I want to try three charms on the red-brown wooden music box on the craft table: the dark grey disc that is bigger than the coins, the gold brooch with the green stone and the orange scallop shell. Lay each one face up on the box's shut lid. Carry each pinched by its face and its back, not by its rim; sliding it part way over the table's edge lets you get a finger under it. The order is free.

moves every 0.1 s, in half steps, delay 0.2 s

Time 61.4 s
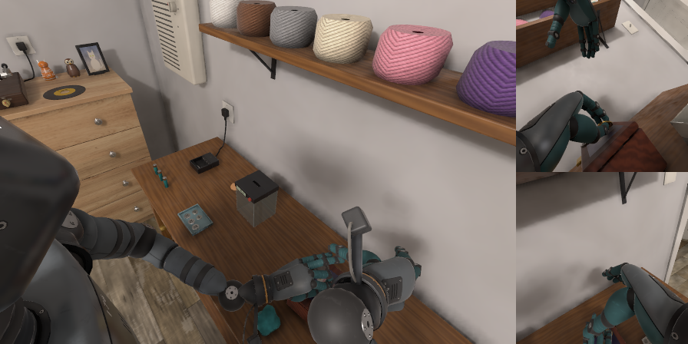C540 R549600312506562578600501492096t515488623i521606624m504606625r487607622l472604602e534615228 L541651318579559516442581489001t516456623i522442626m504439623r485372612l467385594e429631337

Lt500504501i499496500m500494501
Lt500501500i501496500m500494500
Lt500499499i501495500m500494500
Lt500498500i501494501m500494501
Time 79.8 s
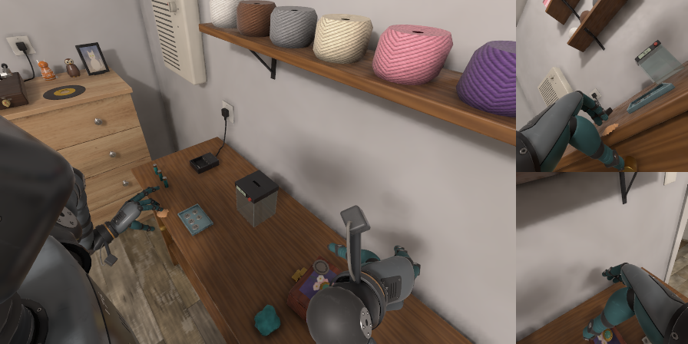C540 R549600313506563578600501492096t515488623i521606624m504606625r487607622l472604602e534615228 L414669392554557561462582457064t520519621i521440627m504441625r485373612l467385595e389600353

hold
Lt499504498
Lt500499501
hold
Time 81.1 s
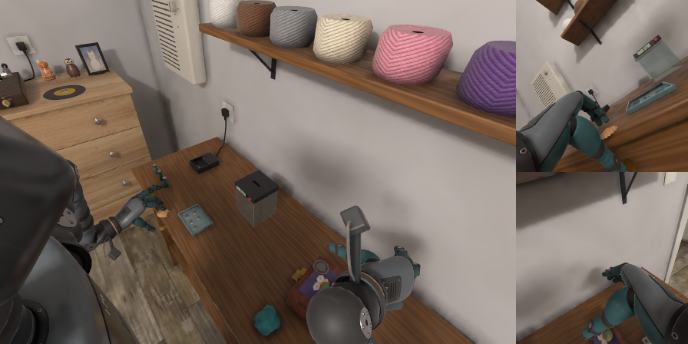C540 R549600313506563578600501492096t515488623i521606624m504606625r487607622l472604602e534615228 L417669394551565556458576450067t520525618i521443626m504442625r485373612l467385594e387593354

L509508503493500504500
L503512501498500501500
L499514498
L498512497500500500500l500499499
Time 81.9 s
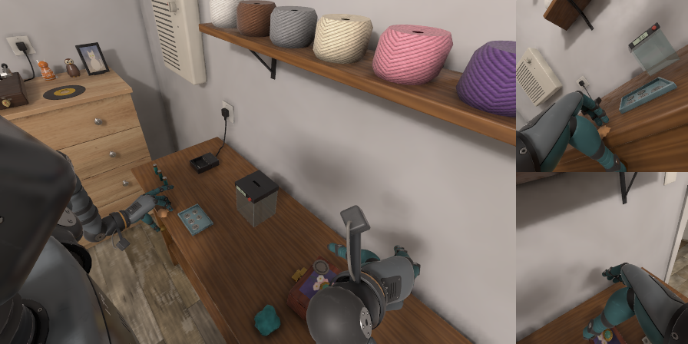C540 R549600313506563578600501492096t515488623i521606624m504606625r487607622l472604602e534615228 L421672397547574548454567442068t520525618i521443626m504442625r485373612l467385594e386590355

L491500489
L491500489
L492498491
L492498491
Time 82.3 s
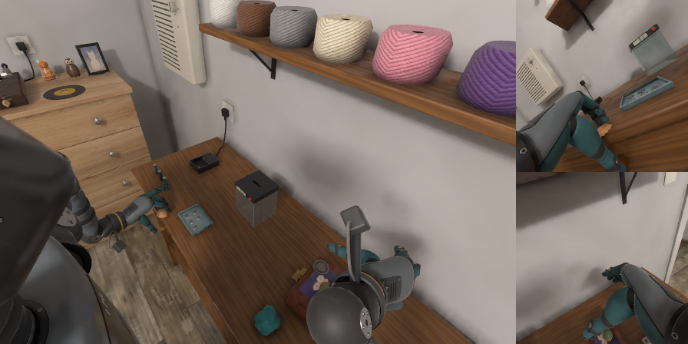C540 R549600313506563578600501492096t515488623i521606624m504606625r487607622l472604602e534615228 L419672395547574548454567442068t520525618i521443626m504442625r485373612l467385594e385590354

L494500494
hold
hold
hold
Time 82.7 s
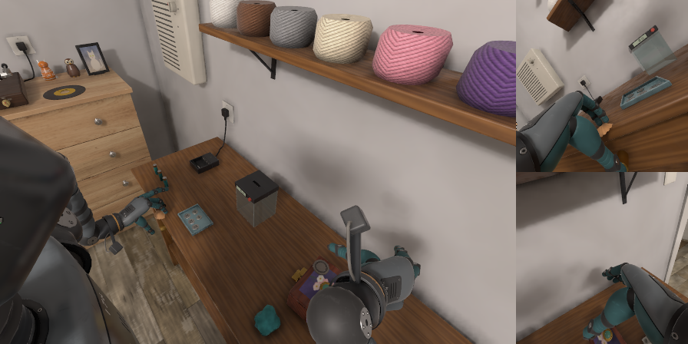C540 R549600313506563578600501492096t515488623i521606624m504606625r487607622l472604602e534615228 L417672394547574548454567442068t520525618i521443626m504442625r485373612l467385594e385590354

L501488497
L502478499
L498480497505500497500
L492488495513500494500
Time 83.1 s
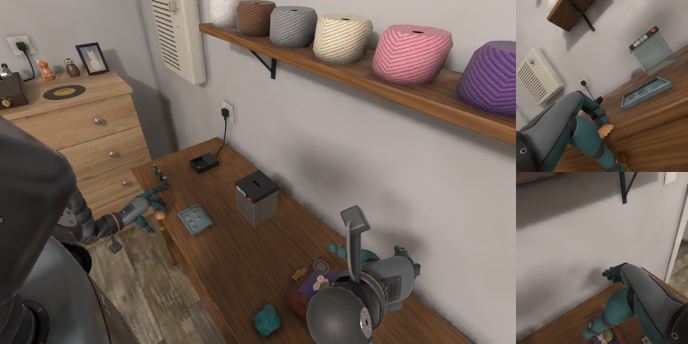C540 R549600313506563578600501492096t515488623i521606624m504606625r487607622l472604602e534615228 L417671394547574548454567442068t520525618i521443626m504442625r485373612l467385594e385589354

L485498491520500490500
L481502489525500486500
L485504488521498489500
L490502492514498493500
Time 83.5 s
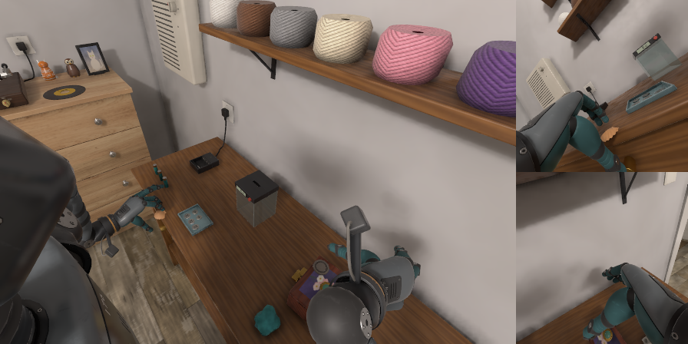C540 R549600313506563578600501492096t515488623i521606624m504606625r487607622l472604602e534615228 L415668393551565555458576450068t520525618i521443626m504442625r485373612l467385594e385591354

L495500496507500496500
hold
L501500497
hold
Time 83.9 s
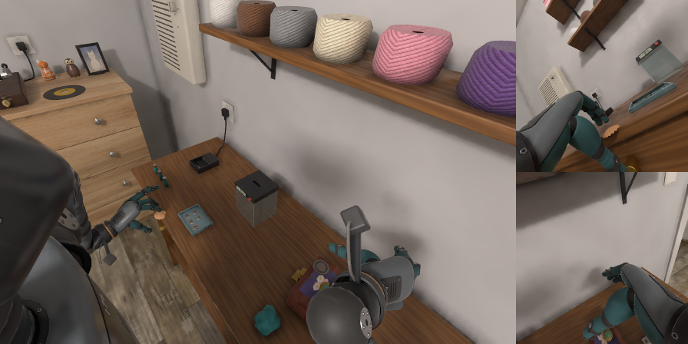C540 R549600313506563578600501492096t515488623i521606624m504606625r487607622l472604602e534615228 L413669392554557561462582457068t520525618i521443626m504442625r485373612l467385594e387599352

Lt500496502i500502500m500496500
Lt499488505
Lt499488505i500502500
hold
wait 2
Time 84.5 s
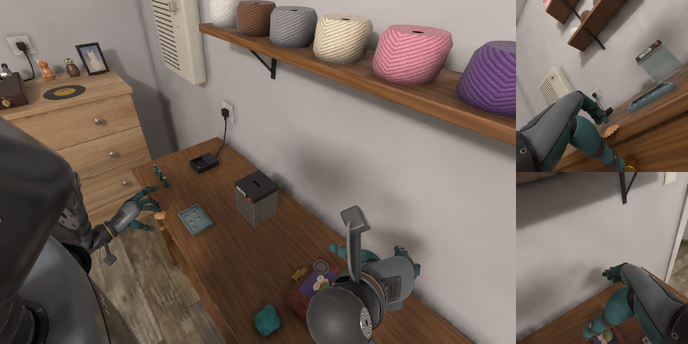C540 R549600313506563578600501492096t515488623i521606624m504606625r487607622l472604602e534615228 L414669392554557561462582457059t519516622i521445626m504438625r485373612l467385594e387599352

hold
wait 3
L499506498
L499512498
L501512497
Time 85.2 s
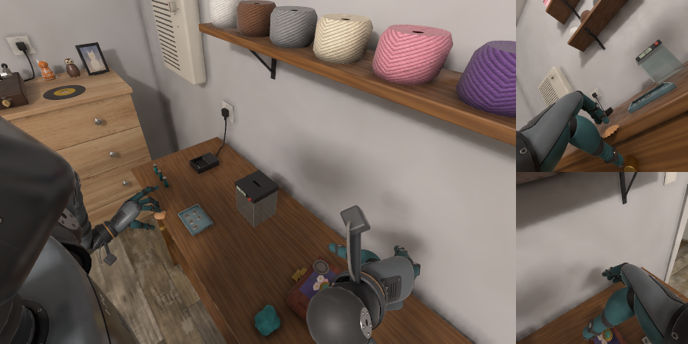C540 R549600313506563578600501492096t515488623i521606624m504606625r487607622l472604602e534615228 L413669392554557561462582457056t519512623i521446626m504438625r485373612l467385594e387599352

L501510497
hold
L498502497
Li500501499
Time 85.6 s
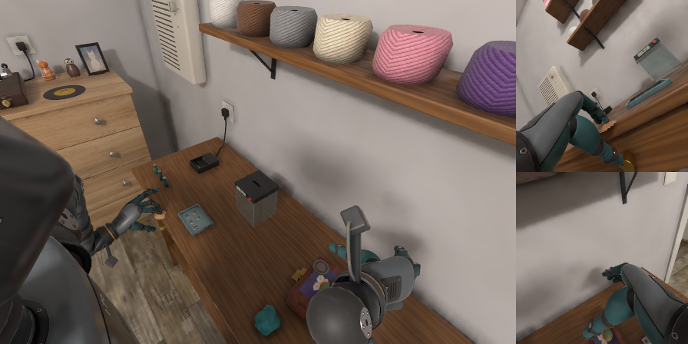C540 R549600313506563578600501492096t515488623i521606624m504606625r487607622l472604602e534615228 L414671392554557561462582457056t519512623i521445626m504438625r485373612l467385594e388602352

L497500495i500501499
Li500502499
L498500497i500504499
Li499505499
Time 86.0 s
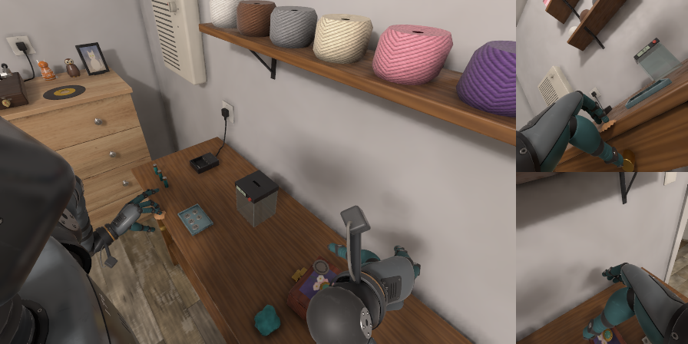C540 R549600313506563578600501492096t515488623i521606624m504606625r487607622l472604602e534615228 L413672392554557561462582457057t519512623i521444626m504438625r485373612l467385594e388603351

hold
Lt499495501i499501499
Lt497490502i500498500
Lt497479503
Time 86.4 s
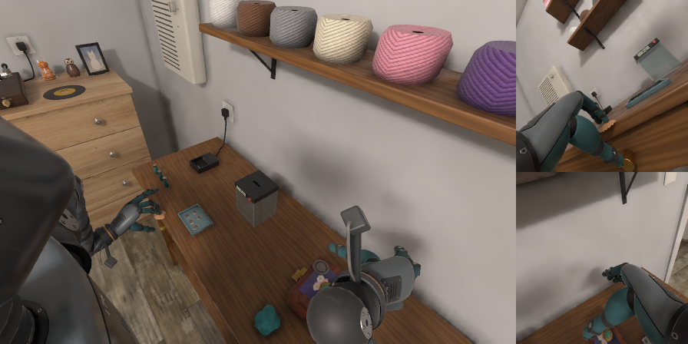C540 R549600313506563578600501492096t515488623i521606624m504606625r487607622l472604602e534615228 L413672392554557561462582457056t519512623i521445626m504438625r485373612l467385594e388603351

Lt496481503
Lt499481501i501504499
Lt501482500i501504500
Lt502482499
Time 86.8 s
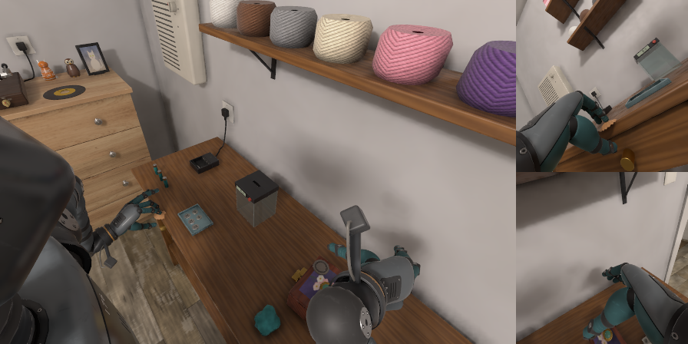C540 R549600313506563578600501492096t515488623i521606624m504606625r487607622l472604602e534615228 L413672392554558561462582457036t515491627i521442626m504438625r485373612l467385594e388603351

Lt502483498i500505499
Lt502483497i499505498
Lt502484497i499503499
Lt502485497i498501499
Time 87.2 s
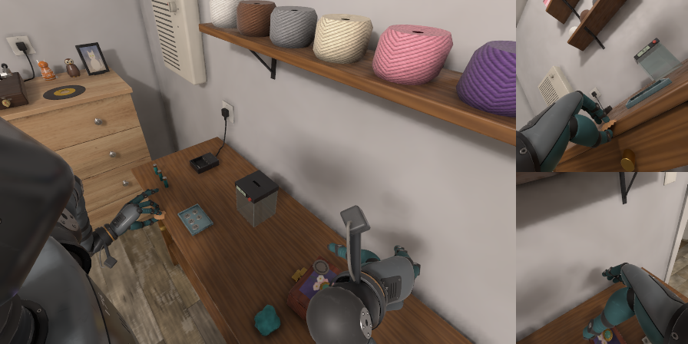C540 R549600313506563578600501492096t515488623i521606624m504606625r487607622l472604602e534615228 L413672392554557561462582457013t517469626i522445626m504438625r485373612l467385594e388603351

Lt503485496
Lt503485496
L499498498t504486495
L499488498t504486495
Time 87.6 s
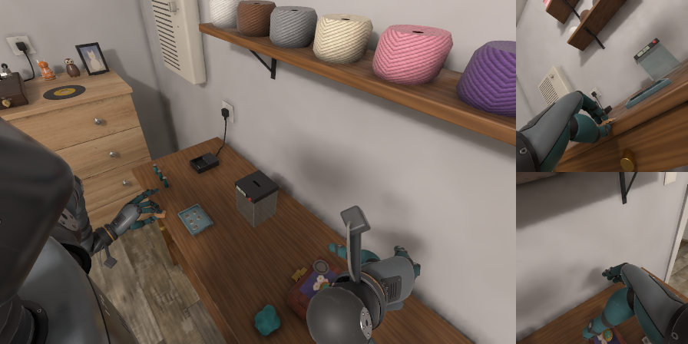C540 R549600313506563578600501492096t515488623i521606624m504606625r487607622l472604602e534615228 L413672392554557561462582457006t518459624i520438627m504438625r485373612l467385594e388603351

L498474497t504486495
L501464494
L506458491
L525452486502504499500
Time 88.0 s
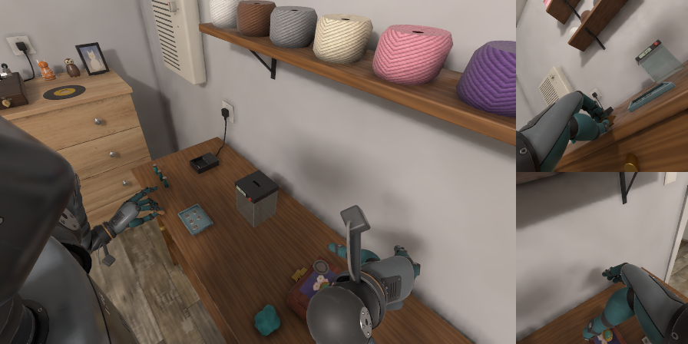C540 R549600313506563578600501492096t515488623i521606624m504606625r487607622l472604602e534615228 L413668392554558561462582457001t520452622i520435628m504438625r485373612l467385594e387600352

L545446480502508499500
L557446477500510500500
L563448476500510500500
L567450471500512500500
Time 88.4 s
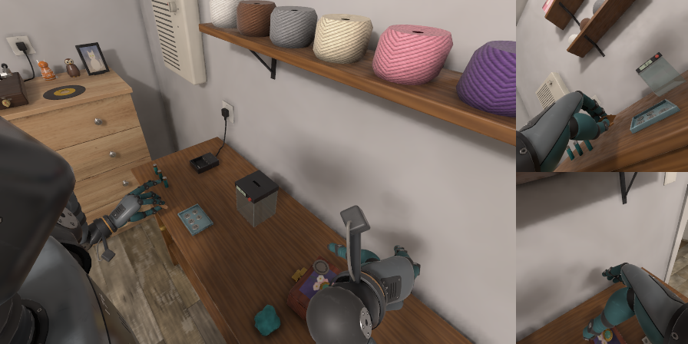C540 R549600313506563578600501492096t515488623i521606624m504606625r487607622l472604602e534615228 L420657388556557560461582458000t520451622i520434628m504438625r485373612l467385594e383588353

L569454467500512500500
L570460464502512499500
L572466460502514499500
L573472455500514500500
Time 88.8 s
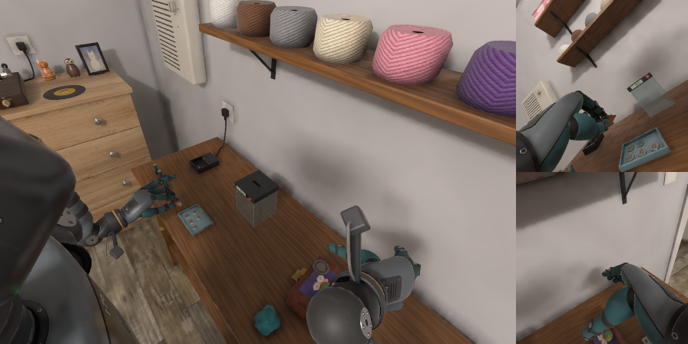C540 R549600313506563578600501492096t515488623i521606624m504606625r487607622l472604602e534615228 L435647382560558555457582461000t520451622i520434628m504438625r485373612l467385594e380578352

L574480449500514500500
L575488446500514500500
L575494444499516498500
L574496442499516498500
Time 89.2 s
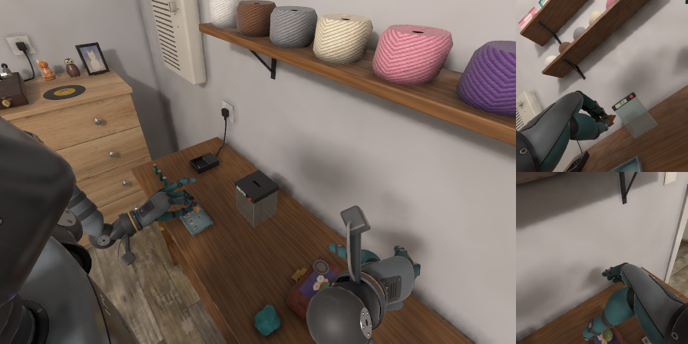C540 R549600313506563578600501492096t515488623i521606624m504606625r487607622l472604602e534615228 L452641372566558548453582466000t520451622i520434628m504438625r485373612l467385594e379576352

L573496440500514500500
L573496440500514500500
L573496440500516500500
L574496442500516500500e541542516
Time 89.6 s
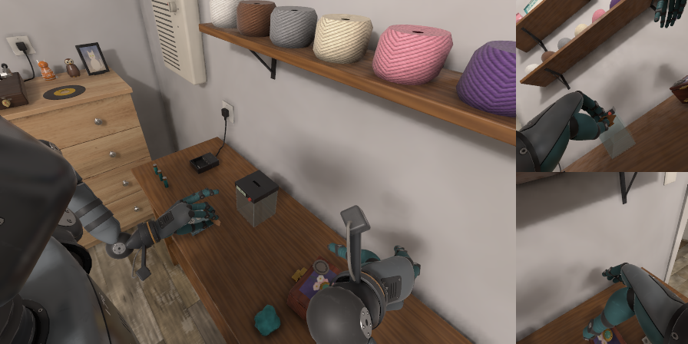C540 R549600313506563578600501492096t515488623i521606624m504606625r487607622l472604602e534615228 L469641359571558541450581471000t520451622i520434628m504438625r485373612l467385594e383583354

L574498442500514500500
L573496440500514500500
L572496441500516500500
L571498444500514500500
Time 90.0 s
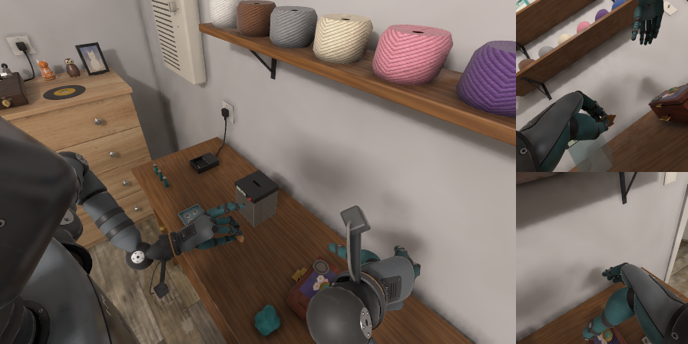C540 R549600313506563578600501492096t515488623i521606624m504606625r487607622l472604602e534615228 L487640346575558532446581477000t520451622i520434628m504438625r485373612l467385594e392593358

L570500447500512500500
L567502449500512500500
L562502452500510500500
L558506457500510500500e564528496
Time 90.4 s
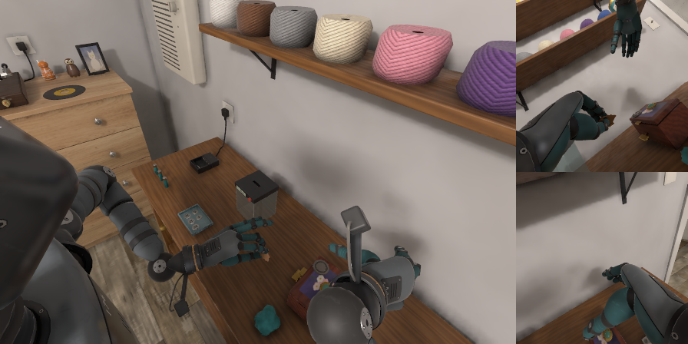C540 R549600313506563578600501492096t515488623i521606624m504606625r487607622l472604602e535615228 L503640334577558524444581483000t520451622i520434628m504438625r485373612l467385594e404603358

L558506460500508500500
L556508461500508500500
L553508463500508500500
L544506469500506500500
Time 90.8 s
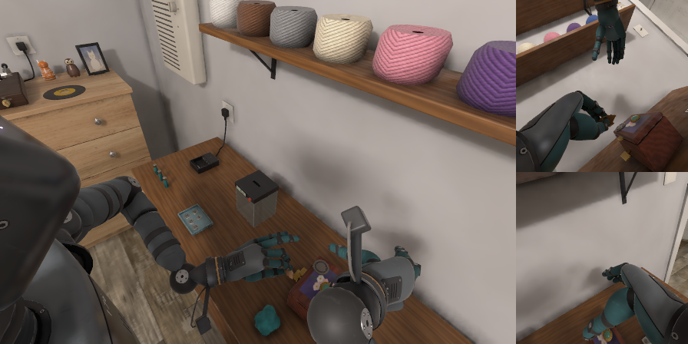C540 R549600312506563578600501492096t515488623i521606624m504606625r487607622l472604602e535615228 L517641324579559519443581487000t520451622i520434628m504438625r485373612l467385594e418610357

L534504475500504500500
L517502486
hold
hold
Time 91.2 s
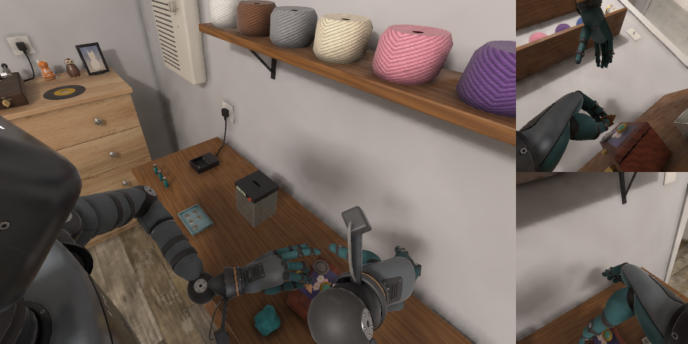C540 R550600312506562578600501492096t515488623i521606624m504606625r487607622l472604602e535615228 L526643318579559516442581489000t520451622i520434628m504438625r485373612l467385594e428615354

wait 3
L497500499
hold
L497500499
hold
hold
L500512500
L501524502
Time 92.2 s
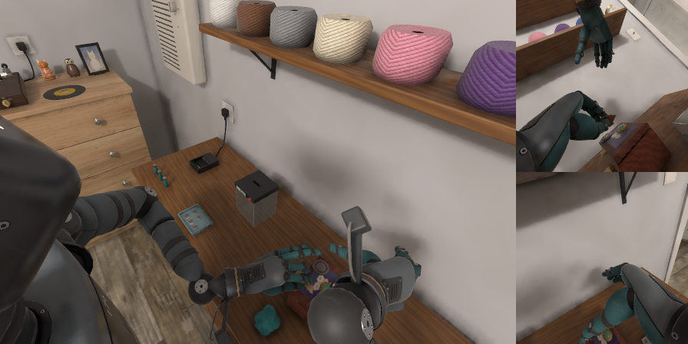C540 R549600312506562578600501492096t515488623i521606624m504606625r487607622l472604602e535615228 L526643318579559516442581489000t520451622i520434628m504438625r485373612l467385594e428615354

L501530502
L501530502
L500524500
L500518500
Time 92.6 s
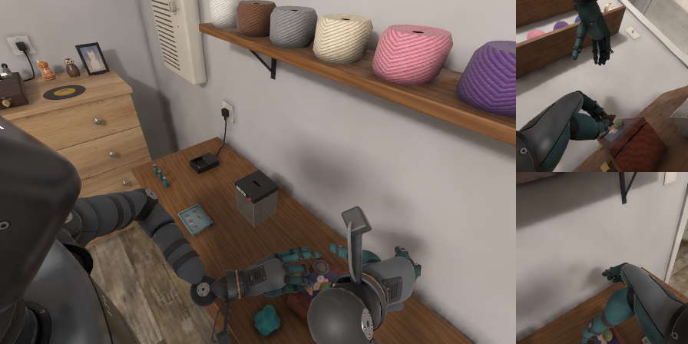C540 R549600312506563578600501492096t515488623i521606624m504606625r487607622l472604602e535615228 L527647319579559516442581489000t520451622i520434628m504438625r485373612l467385594e428617353

L500516500
L499512498e509498499
hold
hold
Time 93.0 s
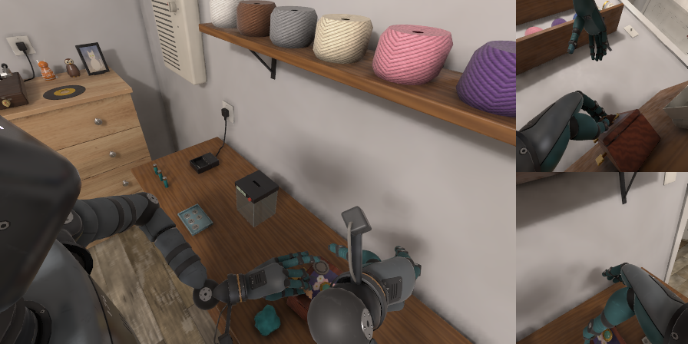C540 R549600312506562578600501492096t515488623i521606624m504606625r487607622l472604602e535615228 L527652319580558516443581489000t520451622i520434628m504437625r485373612l467385594e429618351

hold
hold
Lt500503501i500494500m500496499
Lt500502500i500496500
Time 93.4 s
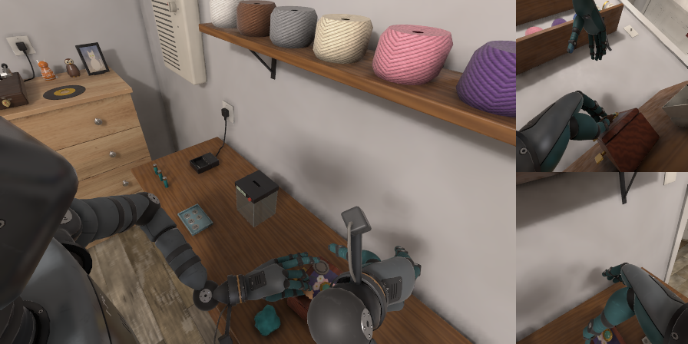C540 R549600312506562578600501492096t515488623i521606624m504606625r487607622l472604602e534615228 L527652319580558516443581489001t520451622i520433628m504437625r485373612l467385594e429618351

Li499496500m501496499
Lt500499499i500496499m500495500
Li500496500m500494501
Lm500494501
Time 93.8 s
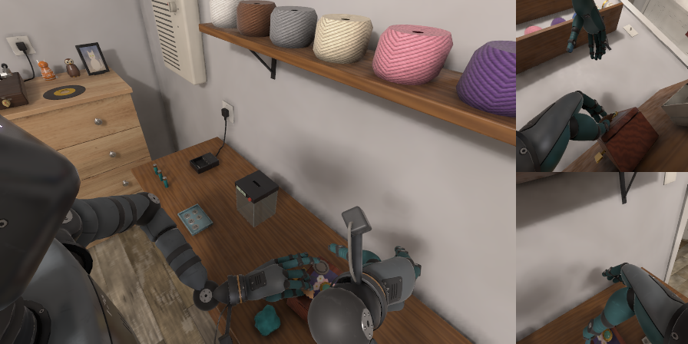C540 R550600312506563578600501492096t515488623i521606624m504606625r487607622l472604602e534615228 L527653319579559516442581489007t520453622i520429628m504434624r485373612l467385594e430618351

Lt500499500m500494501
Lm500495500
Li500501500
hold
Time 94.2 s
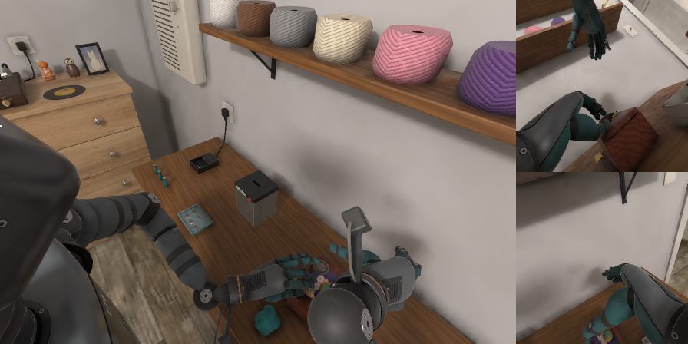C540 R549600312506562578600501492096t515488623i521606624m504606625r487607622l472604602e534615228 L527653319579559516442581489011t520452622i520425628m504426625r485373612l467385594e430618351

hold
L483500497
L468500495
L461500492
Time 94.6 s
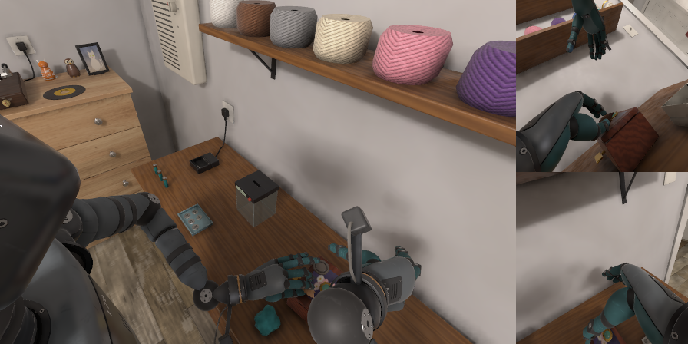C540 R549600312506562578600501492096t515488623i521606624m504606625r487607622l472604602e534615228 L527653319579559516442581489012t520452622i520426628m504423625r485373612l467385594e430618351

L458496491t500497499i501498500
L454484492t500496498i501496500
L450468490t500497498m500499500
L450454490i500496499
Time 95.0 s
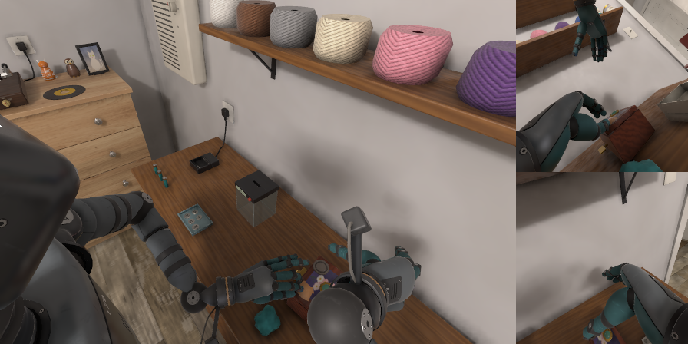C540 R549600312506562578600501492096t515488623i521606624m504606625r487607622l472604602e534615228 L519653317579559516442581489012t520451622i520426628m504423625r485373612l467385594e424618352

L455446489t500499498i500496499
L467450493t500498498
L480462494t500497498i500498499
L491480497t500497498e498488508
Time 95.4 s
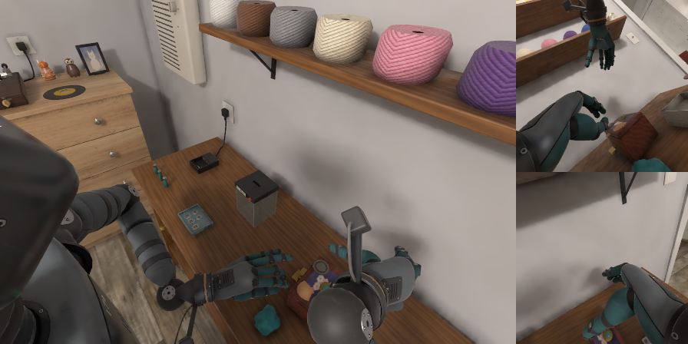C540 R549600312506562578600501492096t515488623i521606624m504606625r487607622l472604602e534615228 L509643315579559516442581489011t521448620i521420627m504422625r485373612l467385594e415614355

L496494498i500501499
Li500502499
Li500503499
L499496498t497518505i500508499m500506500r501527510l502521512
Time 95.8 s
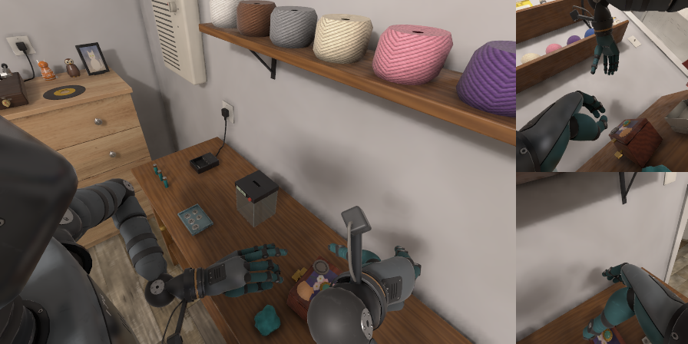C540 R549600312506562578600501492096t515488623i521606624m504606625r487607622l472604602e534615228 L506638315579559516442581489009t521444617i521419626m504422625r485373612l467385594e414611356

L499482498t495536508i500501500m500500501r502548510l504530514
L499466498t495541506i500493500m500493500r502536506l503518509
L499450498t497535502i500486500m500486500r501510500l503505502
L499442498t499526500i500484500m500483500r501491499l502493498
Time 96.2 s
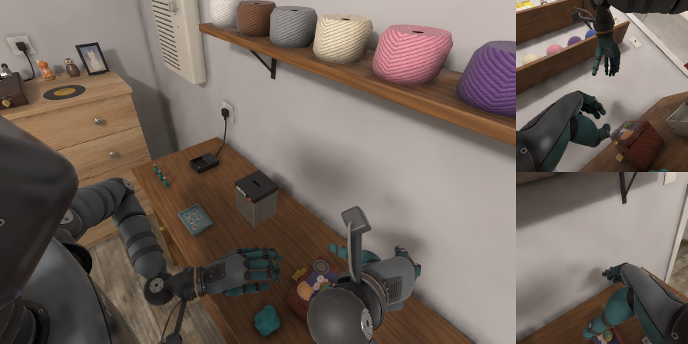C540 R549600312506563578600501492096t515488623i521606624m504606625r487607622l472604602e534615228 L506635315579559516442581489030t517468624i521424625m504424626r486409623l470409608e413611356

L499450498t500521500i500484500m500483500r500486499l501491496
L499466498t500518499i500487500m500483500r500487500l500489495
L499482498i500492499
Li500494499r500493500
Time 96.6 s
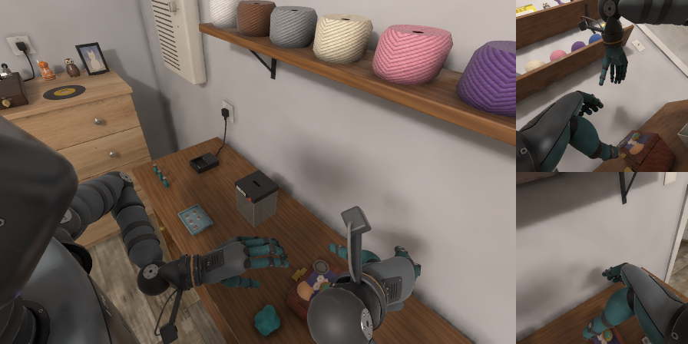C540 R549600312506562578600501492096t515488623i521606624m504606625r487607622l472604602e534615228 L506624315579559516442581489087t515504625i521403626m504403626r487403622l472404607e413608358

hold
Lt500501500
Ll500498499
hold
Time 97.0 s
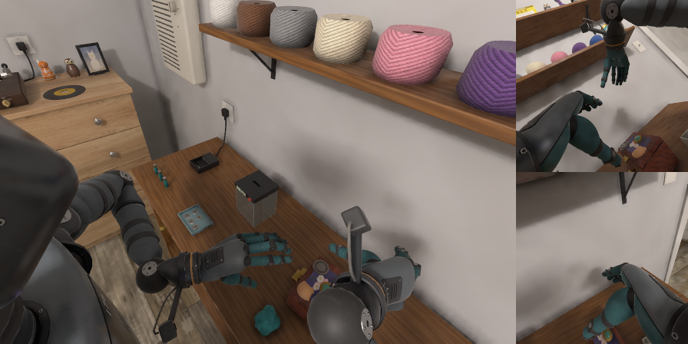C540 R549600312506563578600501492096t515488623i521606624m504606625r487607622l472604602e534615228 L506623315579559516442581489096t515512623i521397625m504394626r487394622l472397603e413607359

hold
hold
hold
hold
hold
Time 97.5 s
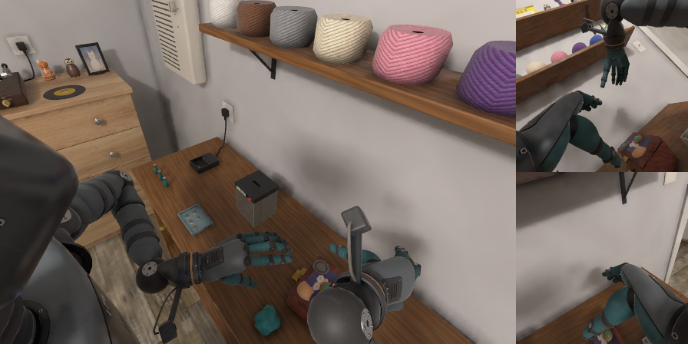C540 R549600312506563578600501492096t515488623i521606624m504606625r487607622l472604602e534615228 L506623315579559516442581489096t515512623i521396625m504394626r487394622l472396602e413607359

hold
hold
L499500498
hold
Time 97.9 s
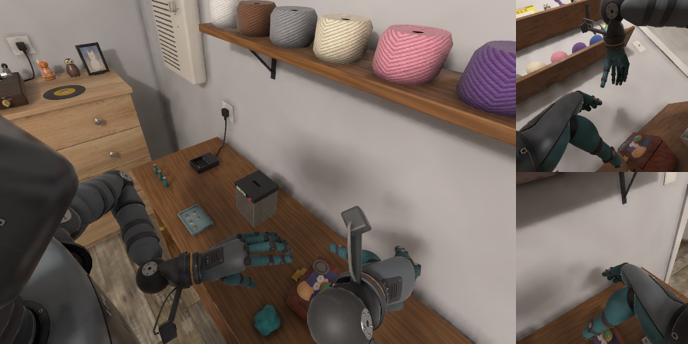C540 R549600312506563578600501492096t515488623i521606624m504606625r487607622l472604602e534615228 L506623315579559516442581489096t515512623i521396625m504394626r487394622l472396602e413607359

done
